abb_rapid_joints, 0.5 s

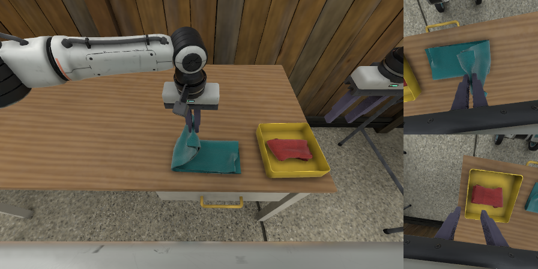R joints 72 68 -66 96 81 -92 26, 481 -408 964, 10 0 -99, 0 100 0, 50. L joints 88 16 -93 92 83 -85 74, 472 25 926, 9 0 -100, 4 100 0, 8. Torso joints 393. Base. Head 0 55. Camera 143 0 1351, 58 0 -81, 0 -100 0
T_ROB_R: MoveAbsJ [71.8,68.0,-66.1,96.2,81.2,-92.5,26.1], vmax, fine, tool0;
T_ROB_R: g_MoveTo 49.9;
T_ROB_L: MoveAbsJ [88.0,16.4,-93.5,91.6,82.8,-84.7,73.7], vmax, fine, tool0;
T_ROB_L: g_MoveTo 8.1;
Set_torso [392.9];
Set_base [0.0,0.0,0.0];
Set_head [0.0,54.5];

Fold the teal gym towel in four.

T_ROB_R: MoveAbsJ [71.8,68.0,-66.0,96.2,81.3,-92.5,26.1], vmax, fine, tool0;
T_ROB_L: MoveAbsJ [85.3,4.7,-96.7,81.5,80.4,-83.4,75.6], vmax, fine, tool0;
T_ROB_L: g_MoveTo 5.4;
